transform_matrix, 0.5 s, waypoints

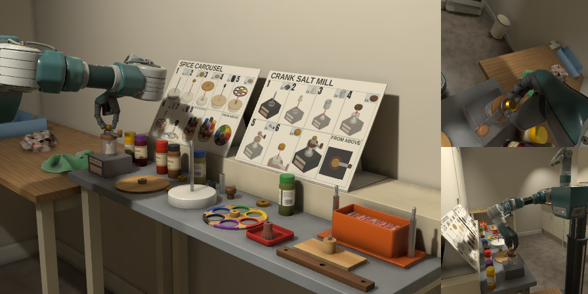R 512 119 166, -1 -1 -100, -41 91 -1, 19, tips 15 26 124, 24 60 125, 6 61 125, -10 40 65, -21 39 59. Camera -644 -1472 569, 71 66 -24, 68 -73 0
matrix: -0.910 -0.414 -0.006 0.512 -0.414 0.910 -0.010 0.119 0.009 -0.007 -1.000 0.166; gripper: 0.019; thumb: 0.015 0.026 0.124; index: 0.024 0.060 0.125; middle: 0.006 0.061 0.125; ring: -0.010 0.040 0.065; little: -0.021 0.039 0.059

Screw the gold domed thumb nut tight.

matrix: -0.995 -0.095 -0.006 0.513 -0.095 0.995 -0.013 0.119 0.007 -0.012 -1.000 0.165; gripper: 0.002; thumb: 0.017 0.047 0.118; index: 0.022 0.051 0.122; middle: 0.006 0.050 0.121; ring: -0.010 0.040 0.060; little: -0.020 0.039 0.054
